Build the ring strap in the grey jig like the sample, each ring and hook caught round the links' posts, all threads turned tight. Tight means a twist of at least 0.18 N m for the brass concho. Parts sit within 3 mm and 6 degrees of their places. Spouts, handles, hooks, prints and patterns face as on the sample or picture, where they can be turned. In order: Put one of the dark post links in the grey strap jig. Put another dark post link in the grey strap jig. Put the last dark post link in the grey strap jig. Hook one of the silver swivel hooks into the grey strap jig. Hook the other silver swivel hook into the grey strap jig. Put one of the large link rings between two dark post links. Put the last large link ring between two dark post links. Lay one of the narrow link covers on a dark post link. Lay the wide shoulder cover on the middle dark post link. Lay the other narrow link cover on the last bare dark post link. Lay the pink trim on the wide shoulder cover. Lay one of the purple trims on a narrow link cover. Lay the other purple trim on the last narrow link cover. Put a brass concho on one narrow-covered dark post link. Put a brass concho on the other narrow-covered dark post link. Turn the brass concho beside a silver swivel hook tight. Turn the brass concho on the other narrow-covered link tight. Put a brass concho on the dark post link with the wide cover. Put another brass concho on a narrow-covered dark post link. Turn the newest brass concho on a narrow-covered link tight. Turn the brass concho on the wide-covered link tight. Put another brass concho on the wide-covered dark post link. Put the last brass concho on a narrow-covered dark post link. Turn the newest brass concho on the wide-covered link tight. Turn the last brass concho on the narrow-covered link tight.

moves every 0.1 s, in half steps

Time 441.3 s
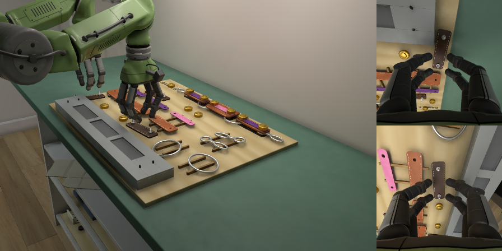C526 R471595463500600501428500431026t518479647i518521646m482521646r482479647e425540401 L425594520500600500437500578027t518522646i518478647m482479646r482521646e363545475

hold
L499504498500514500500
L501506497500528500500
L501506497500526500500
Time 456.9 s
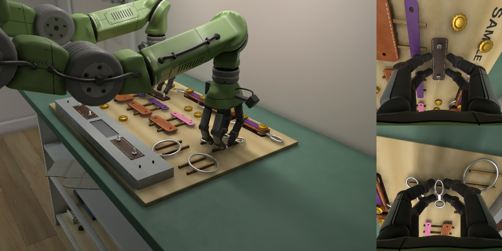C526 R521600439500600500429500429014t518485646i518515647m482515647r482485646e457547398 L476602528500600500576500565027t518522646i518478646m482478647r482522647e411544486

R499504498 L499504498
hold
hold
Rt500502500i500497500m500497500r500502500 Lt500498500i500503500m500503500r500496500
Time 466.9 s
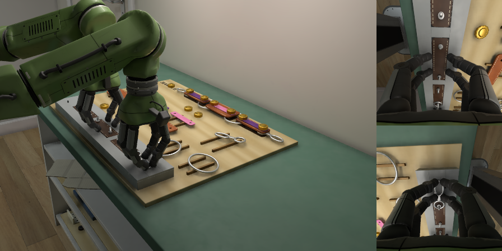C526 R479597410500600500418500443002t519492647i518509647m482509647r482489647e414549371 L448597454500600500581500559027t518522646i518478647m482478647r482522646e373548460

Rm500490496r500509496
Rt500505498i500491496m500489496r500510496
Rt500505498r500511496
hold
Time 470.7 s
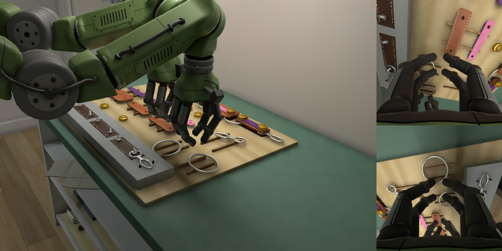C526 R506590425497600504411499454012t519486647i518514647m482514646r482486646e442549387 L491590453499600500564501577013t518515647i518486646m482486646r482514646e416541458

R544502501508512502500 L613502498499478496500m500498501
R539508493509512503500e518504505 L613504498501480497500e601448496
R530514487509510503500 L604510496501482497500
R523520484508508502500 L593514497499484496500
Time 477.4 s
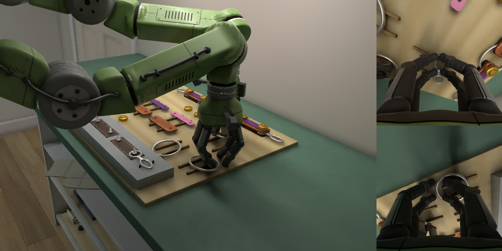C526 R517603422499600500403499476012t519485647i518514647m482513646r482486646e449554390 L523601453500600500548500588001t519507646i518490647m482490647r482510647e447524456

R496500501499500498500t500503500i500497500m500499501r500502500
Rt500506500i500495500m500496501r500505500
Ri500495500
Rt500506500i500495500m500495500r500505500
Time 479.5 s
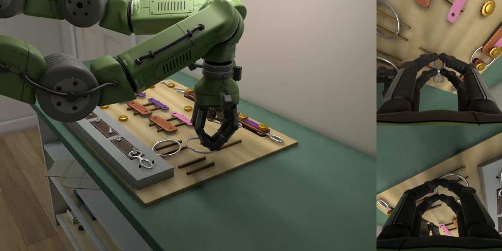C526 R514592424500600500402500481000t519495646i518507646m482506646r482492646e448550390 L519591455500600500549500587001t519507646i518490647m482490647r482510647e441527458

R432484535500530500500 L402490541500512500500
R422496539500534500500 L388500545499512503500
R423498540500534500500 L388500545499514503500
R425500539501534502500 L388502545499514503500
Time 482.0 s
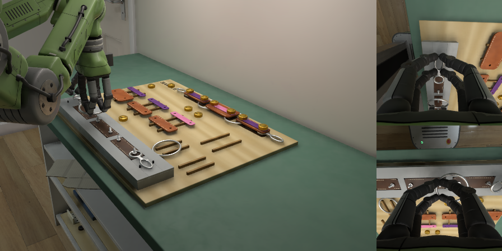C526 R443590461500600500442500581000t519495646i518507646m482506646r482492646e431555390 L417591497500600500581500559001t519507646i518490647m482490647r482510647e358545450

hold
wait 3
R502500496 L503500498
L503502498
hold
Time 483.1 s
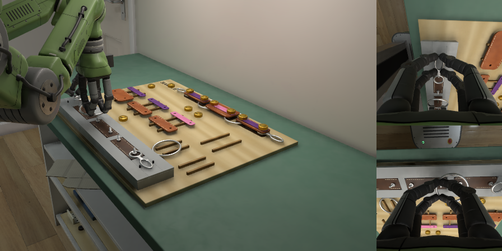C526 R443591461501600498441503581000t519495646i518507646m482506646r482492646e431555390 L417592497500600500581500559001t519507646i518490647m482490647r482510647e359545450

R498516501490500492500 L500516500e500520500
R498516501494500495500e498494504 L500514500e500520500
R499514498e500492500 L500510500e500518500
R499508498e499492496 L501508497e500514500
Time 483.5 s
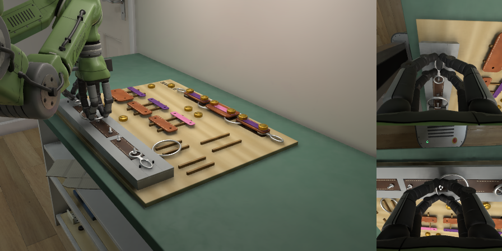C526 R443595461505600493442508581000t519495646i518507646m482506646r482492646e431553392 L417595497500600500581500559001t519507646i518490647m482490647r482510647e359549450

R499510498 L501510497
R499510498 L501510497
R499510498 L499510498
R500508500 L499508498
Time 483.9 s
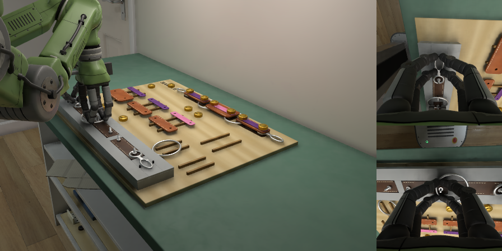C526 R443597461505600493442508581000t519495646i518507646m482506646r482492646e431554391 L417597497500600500581500559001t519507646i518490647m482490647r482510647e359551450

L500504500
hold
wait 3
Rt499507497i500488495m500489495r500511495 Lt500494497i500512494m500512494r500488494
Rt499500499i500496497m500497497r500504497e501492497 Lt500500499i500505497m500505497r500495497
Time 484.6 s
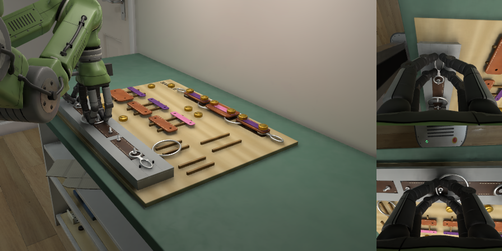C526 R443597461505600494442508581000t519495646i518507646m482506646r482492646e431555391 L417597497500600500581500559000t519507646i518490647m482490647r482510647e359551450

R499498498t499493500i500504499m500505499r500497499 Lt500506500i500497499m500498499r500503499e499508498
Rt500491500i500507500m500508500r500494500 Lt500508501i500494500m500495500r500505500
Rt500493501i500507501m500508501r500493501 Lt499508502i500493501m500494501r500506501
Rr500496501 Li500496501m500496501r500504501
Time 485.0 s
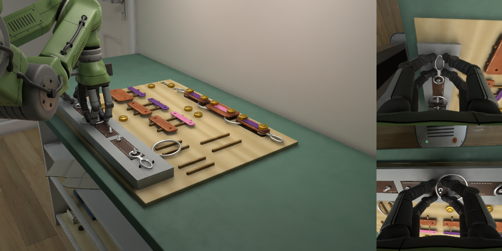C526 R443597461505600494442508581007t518488646i518512646m482511646r482489646e431554391 L417597497500600500581500559010t519513646i518487646m482487646r482513646e359551450

Ri500502501m500502501 L499498498t500501500
hold
hold
Ri500499500m500499500
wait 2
R501492497e499486498 L499492498e500502500
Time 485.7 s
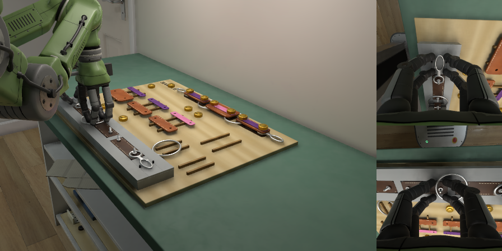C526 R443597461505600494442508581012t518486647i518514647m482514647r482486646e431554391 L417597497500600500581500559014t519515646i518484647m482485647r482515647e359551450

R501482497 L499482498
R499470498 L502466499
R502466499500498500500 L500460500
R513472494500488500500 L499466498
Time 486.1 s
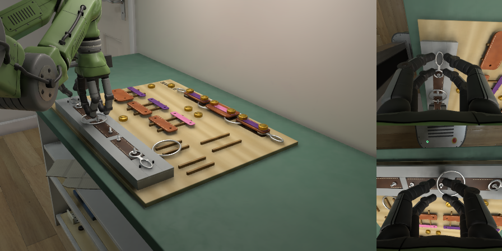C526 R443591461505600494441508580012t518486647i518514647m482514647r482486646e431549391 L417590497500600500581500559014t519515646i518484647m482485647r482515647e359549451

R530486487500474500500 L499480498
R555496477501452502500
R575500468502434503500 L502496499
R589500463502422503500
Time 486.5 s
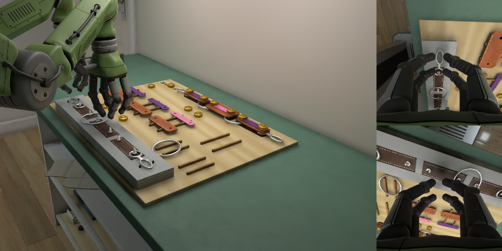C526 R453590457505600496419506559012t518486647i518514647m482514647r482486646e431547387 L417589497500600500581500559014t519515646i518484647m482485647r482515647e360548451

R593498463502418503500
R593498463501416502500e504494492 L499500498
R592500464501418502500e508498502
R593502463499418503500e517502510
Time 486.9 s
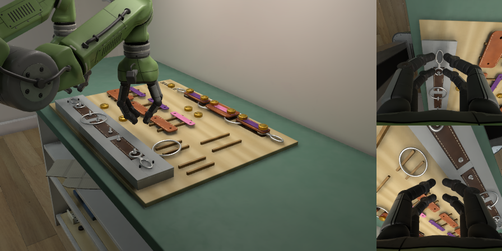C526 R475590448502600500400502497012t518486647i518514647m482514647r482486646e432546385 L417589497500600500581500559014t519515646i518484647m482485647r482515647e360548451

R593506463498418501500
R585512465498422501500e526498516
R576516470498430501500e527500515
R553514478498452501500
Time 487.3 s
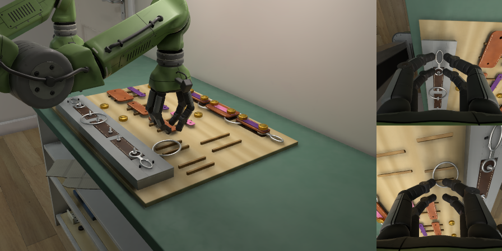C526 R492593442499600500415500447012t518486647i518514647m482514647r482486646e438545389 L417589497500600500581500559014t519515646i518484647m482485647r482515647e360548451

R530510487499474498500
R509504496499490498500
hold
hold
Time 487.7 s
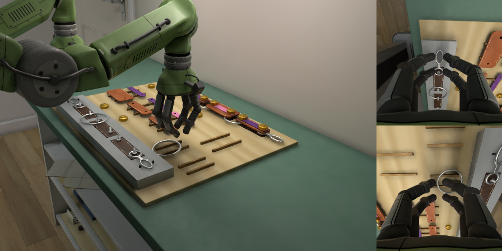C526 R495594441500600500419500441012t518486647i518514647m482514647r482486646e439545390 L417589497500600500581500559014t519515646i518484647m482485647r482515647e360548451

hold
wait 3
R499500498
Re499494498 Le498494497
Re496488498 Le495490496
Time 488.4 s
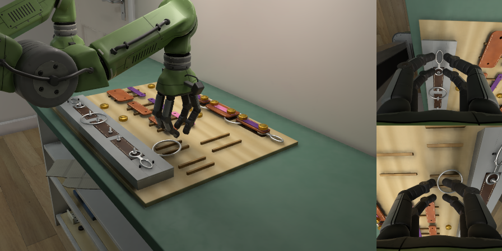C526 R495594441500600500419500441012t518486647i518514647m482514647r482486646e439545390 L417589497500600500581500559014t519515646i518484647m482485647r482515647e359547451

Re496484498 Le495488496
Re496488498 Le497490495
R499498498e496492498 Le496492498
hold
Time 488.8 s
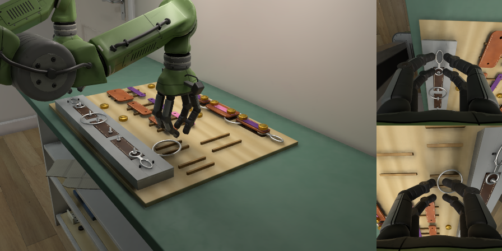C526 R494594441500600500419500441012t518486647i518514647m482514647r482486646e439542389 L417589497500600500581500559014t519515646i518484647m482485647r482515647e359545450

hold
hold
hold
R497502499
R497506499
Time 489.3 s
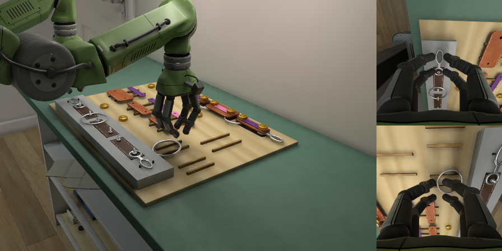C526 R494594441500600500419500441012t518486647i518514647m482514647r482486646e439542389 L417589497500600500581500559014t519515646i518484647m482485647r482515647e359545450

R497514499502498499500
R497522499
R499530498
R500528500
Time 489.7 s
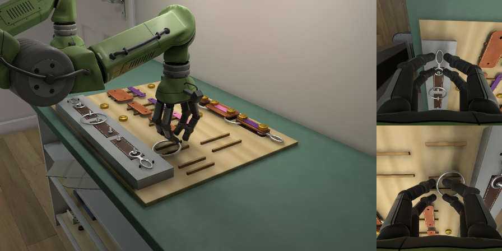C526 R494599441500600500420500441012t518486647i518514647m482514647r482486646e438544389 L417589497500600500581500559014t519515646i518484647m482485647r482515647e359545450

R499520498
R499510498
hold
hold
Rt500503500i500496500m500497500r500502500
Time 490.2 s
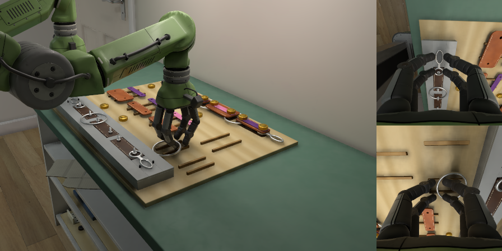C526 R494601441500600500420500441012t518486647i518514647m482514647r482486646e438546389 L417589497500600500581500559014t519515646i518484647m482485647r482515647e359545450

R499500498t500505500i500494500m500495500r500504500
Rt500505500i500494500m500495500r500505500
Rt500505500i500494500m500494500r500505500
Rt500505500i500495500m500494500r500505500
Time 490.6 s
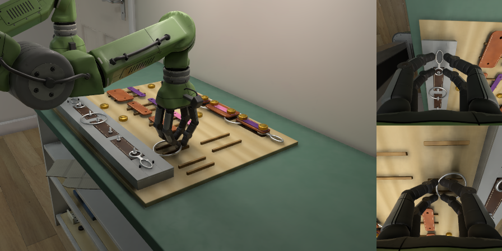C526 R494601441500600500420500441002t518491647i518509647m482510647r482490646e438546388 L417589497500600500581500559014t519515646i518484647m482485647r482515647e359545450

Rt500501500i500499499m500499499r500505500
Rt500502499i500495498m500496498r500502499
Rt500505497i500490495m500491495r500506497
Rt500508496i500487494m500487494r500509495
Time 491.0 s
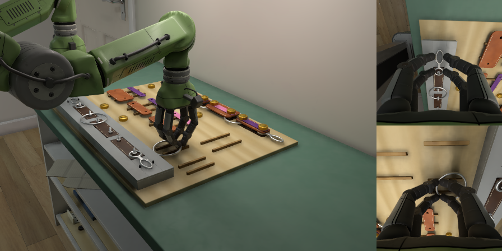C526 R494601441500600500420500441000t518493646i518507647m482508647r482493646e438546388 L417589497500600500581500559014t519515646i518484647m482485647r482515647e359545450

Ri500486494m500486494r500510495
Rt500505497i500489495m500489495r500508496
Rt500505498
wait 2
R498494501
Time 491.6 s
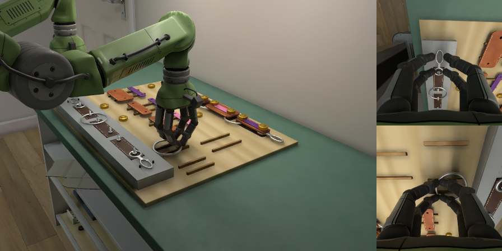C526 R494601441500600500420500441000t518494646i518507647m482507647r482493646e438546388 L417589497500600500581500559014t519515646i518484647m482485647r482515647e359545450

R498484501
R500464500
R497450499500498500500m500490496
R488450501500488500500
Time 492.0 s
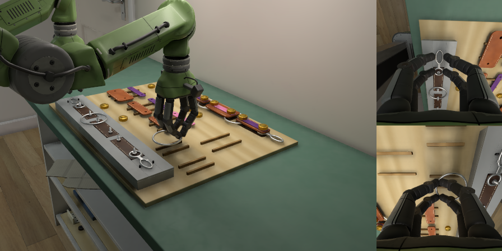C526 R494594441501600500420501439000t518494646i518507647m482507647r482492646e438543389 L417589497500600500581500559014t519515646i518484647m482485647r482515647e359545450

R472458502500472500500
R447476505498446501500e481502486 Le500498500
R426490509498422501500e471508479
R411498512500406500500i500489495m500490495r500509496e468512471 Le500496500
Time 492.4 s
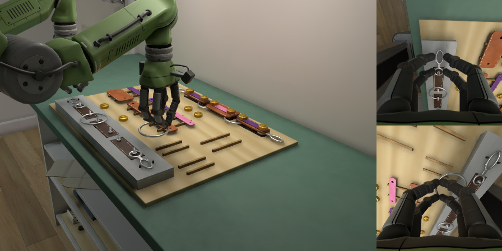C526 R482589443501600500453500412000t518494646i518507647m482506647r482492646e434542386 L417589497500600500581500559014t519515646i518484647m482485647r482515647e359545450

R406498511500398500500t500506497i500487494m500489494r500511495e467502467
R403502511498396501500t500507497i500486494m500487494r500512495e475506467
R406502511499396503500t500508497i500485493r500513494e481500469
R413504511499404503500e487506475 Le500498500
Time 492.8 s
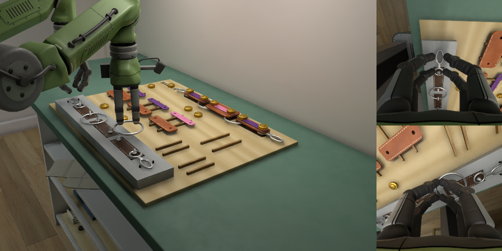C526 R463590445501600500525500403000t518494646i518506647m482506647r482492646e429543379 L417589497500600500581500559014t519515646i518484647m482485647r482515647e359544450

R422502510501414502500e492500478
R444504507501440502500e497500485
R471500503501468502500 Le499510498
R488500501500488500500t500506497i500487494m500489495r500511495
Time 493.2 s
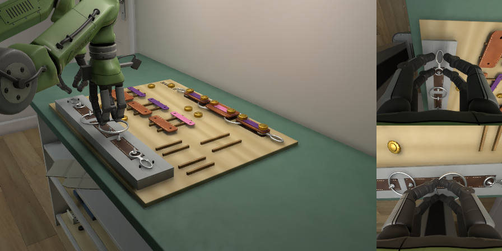C526 R453590446500600500558500419000t518495646i518507647m482506647r482492646e427543375 L417589497500600500581500559014t519515646i518484647m482485647r482515647e359544450

R497500499500496500500t500505498i500489495m500491496r500509496
R500500500
hold
hold
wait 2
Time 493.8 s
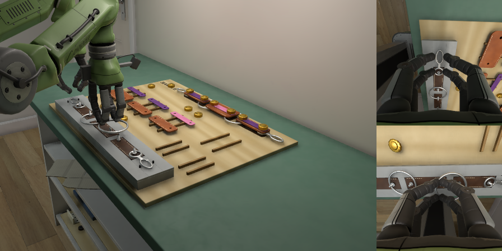C526 R453590447500600500559500419000t519494646i518507647m482506647r482492646e428543375 L417589497500600500581500559014t519515646i518484647m482485647r482515647e359544450

R502506499
R502512499498502501500
R502516499
R500514500
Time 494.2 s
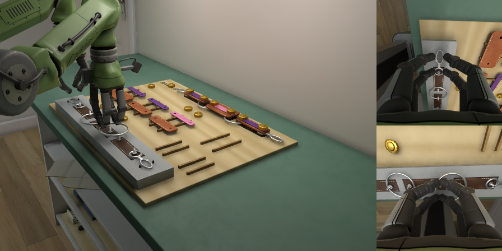C526 R453592447500600500558500419000t519494646i518507647m482506647r482492646e428544376 L417589497500600500581500559014t519515646i518484647m482485647r482515647e359544450

R499512498
R499508498
R499508498
R500510500
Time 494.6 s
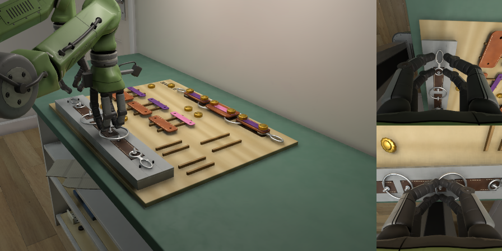C526 R453595446500600500558500419000t519494646i518507647m482506647r482492646e428545375 L417589497500600500581500559014t519515646i518484647m482485647r482515647e359544450

R500512500
R500510500
hold
hold
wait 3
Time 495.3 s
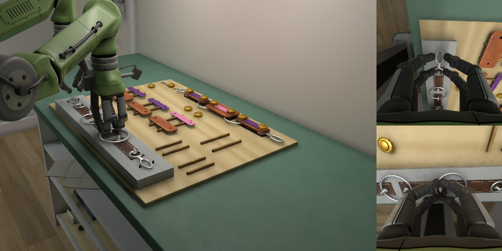C526 R453597447500600500558500419000t518494646i518507647m482506647r482492646e428546375 L417589497500600500581500559014t519515646i518484647m482485647r482515647e359544450

Rt500504498i500491495m500492496r500507497
Rt500499499i500497497m500499498r500502498
R499498498t500494500i500505499m500505500r500496500
Rt500492501i500507500m500508501r500494501
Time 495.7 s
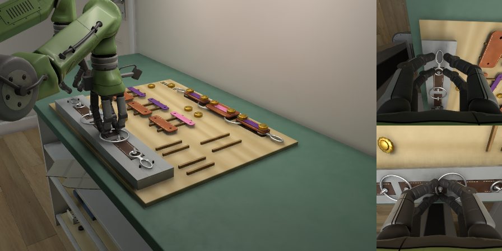C526 R453596446500600500558500419001t518491646i518508646m482508646r482490646e427546375 L417589497500600500581500559014t519515646i518484647m482485647r482515647e359544450

Rm500508501r500494501
Rm500505500
Rm500501500r500499500
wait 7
R500492500
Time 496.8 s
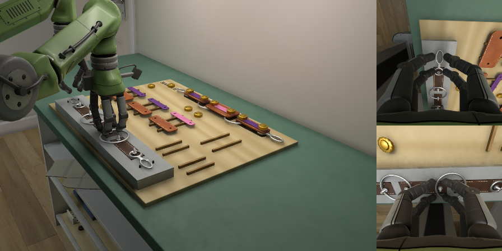C526 R453596446500600500558500419012t518486647i518514647m482514647r482486647e427546375 L417589497500600500581500559014t519515646i518484647m482485647r482515647e359544450

R500482500t500498500i500502500m500502500r500498500 Lt500503500i500497500m500497500r500503500
R500472500t500492500i500508500m500508500r500493500 Lt500509500i500492500m500492500r500508500
R503466501500504500500t500493500r500493500 L501500502t500514500i500487500m500487500r500513500
R512476506500518500500 L511502509t500514500i500486500m500486500r500514500
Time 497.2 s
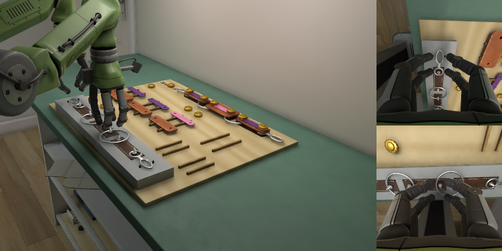C526 R454591447500600500557500418023t518480647i518519647m482519647r482481647e428544376 L417589497500600500581500559030t519524647i518478647m482478647r482522647e359544450

R524488517500536500500 L524502520
R543498531500562500500 L541502535
R558500542500582500500 L553500546501500497500
R567500548500594500500 L562500552m500499500
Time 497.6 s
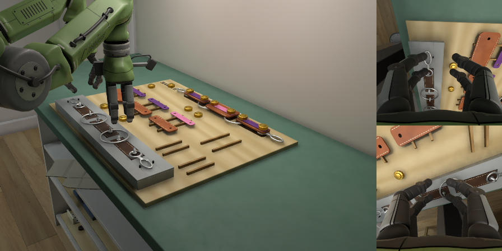C526 R462590452500600500520500402027t518479647i518522647m482522647r482479647e431545384 L425589503500600500581500559048t519533647i518468647m482468647r482532647e367546457

R567498551500598500500 L563502553
R567502548502600499500 L565502555
R566506547502598499500 L563506553
R561512543501592497500 L557510548
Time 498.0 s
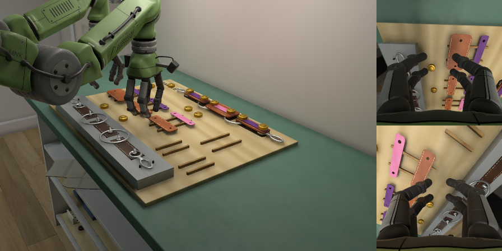C526 R474591462499600500460500408027t518479647i518522647m482522647r482479647e439548398 L437590514500600499581500559049t519533647i518468647m482468647r482532647e380546468

R554514540501582497500 L550516541
R537512526502556499500 L535514529
R519506514502532499500 L520508515
R505502504 L505502504
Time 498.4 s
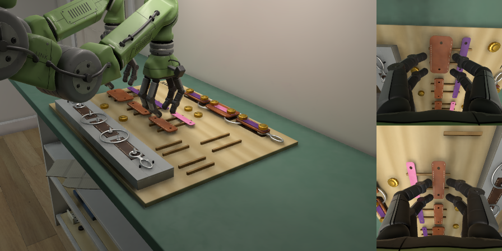C526 R484594470500600500420500440027t518479647i518522647m482522647r482479647e445550406 L447593522500600500581500559049t519533647i518468647m482468647r482532647e388547474

hold
hold
R499498498500500500500
hold
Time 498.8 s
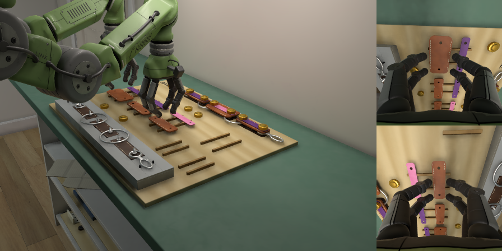C526 R484594470500600500419500442027t518479647i518522647m482522647r482479647e445550406 L446593522501600500581499559049t519533647i518468647m482468647r482532647e388547474

hold
hold
hold
hold
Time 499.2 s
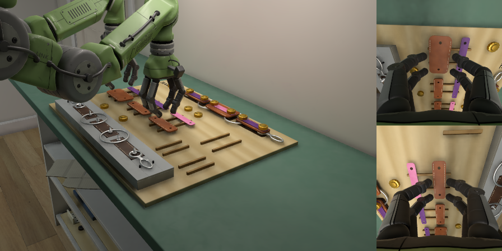C526 R484594470500600500419500442027t518479647i518522647m482522647r482479647e445550406 L446593522501600500581499559049t519533647i518468647m482468647r482532647e388547474

hold
hold
L499498498
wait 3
R501502497 L499502498500502500500
R501506497 L499506498501504502500
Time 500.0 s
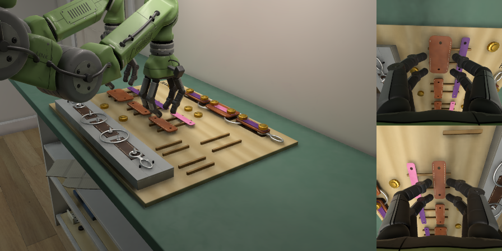C526 R484594470500600500419500442027t518479647i518522647m482522647r482479647e445550406 L446594522501600500581499558049t519533647i518468647m482468647r482532647e388547474

R501516497 L500514500501506502500
R498524497 L500522500
R498528497 L500528500500502500500
R499526498 L499528498
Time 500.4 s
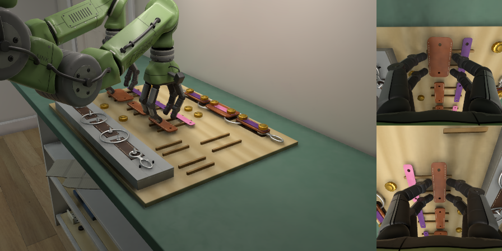C526 R484598469500600500419500442027t518479647i518522647m482522647r482479647e445552405 L447598522500600500583500556049t519533647i518468647m482468647r482532647e388549474

R499518498 L498520497
R499510498 L499510498
R499504498
L499500498
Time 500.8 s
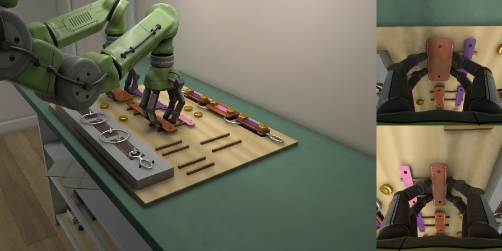C526 R484601469500600500419500442027t518479647i518522647m482522647r482479647e445554405 L447601522500600500583500556049t519533647i518468647m482468647r482532647e388550474

hold
hold
Rt500504500i500497500m500496500r500503500 Lt500497500i500503500m500503500r500497500
Rt500506500i500494500m500494500r500505500 Lt500495500i500505500m500505500r500494500
Rt500506500r500505500 Lt500495500i500505500m500505500
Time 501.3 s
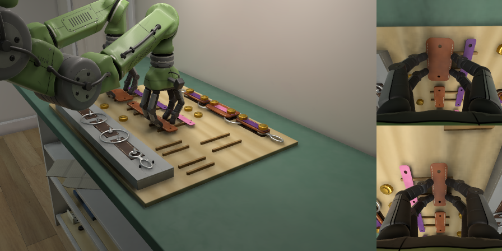C526 R484601469500600500419500442020t518483647i518519647m482519647r482481647e445554405 L447601522500600500583500556042t519529647i518471647m482470647r482529647e388550474

Rt500500499i500499500m500500499r500506500 Lt500495500i500505500m500505500r500494500
R501502497t500498500r500506500 Lt500495500i500505500m500505500r500494500
Rt500504499i500495498m500495498r500505498 Lt500495500i500501500m500501500r500499500
Rt500509498i500489496m500488497r500509496 Lt500499500i500502499m500502499r500498499
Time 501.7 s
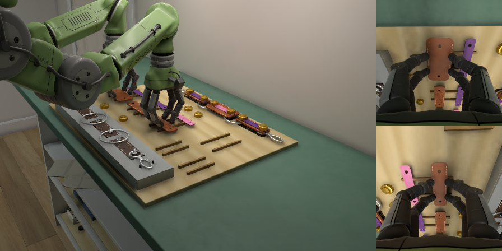C526 R485601470500600500419500442019t518483647i518519647m482519646r482484647e445553405 L447601522500600500583500556037t519525647i518472647m482472647r482528647e388550474

Rt500509497i500487495m500487496r500510495 Lt500496499i500507498m500507498r500493498
Ri500488496 Lt500493498i500512497m500512497r500487497
Rr500511496 Lr500487497
hold
